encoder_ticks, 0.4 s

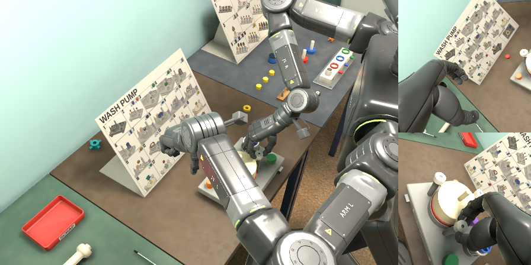R joints 98 12 -127 136 30 -74 119, 280 -1 947, 0 1 -100, 91 41 0, 17, tips 15 30 125, 24 63 125, 6 62 125, -10 43 56, -22 42 51. L joints 111 72 -101 118 96 -58 6, 421 250 1143, 1 0 -100, -77 64 0, 62, tips 15 -8 124, 24 -85 125, 7 -85 125, -10 -41 66, -22 -39 60. Torso joints 386. Base. Camera 171 861 1927, 23 -65 -72, -94 -34 1
3161,2184,599,3596,2393,1210,3398,17,15,30,125,24,63,125,6,62,125,-10,43,56,-22,42,51,3313,2867,901,3386,3137,1385,2122,62,15,-8,124,24,-85,125,7,-85,125,-10,-41,66,-22,-39,60,386,0,0,2048

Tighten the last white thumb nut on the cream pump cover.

3010,2064,766,3466,2669,827,3768,2,19,43,121,23,56,123,6,59,124,-10,42,56,-21,41,51,3313,2867,901,3386,3137,1385,2122,62,15,-8,124,24,-86,125,7,-85,125,-10,-41,66,-21,-39,60,386,0,0,2048
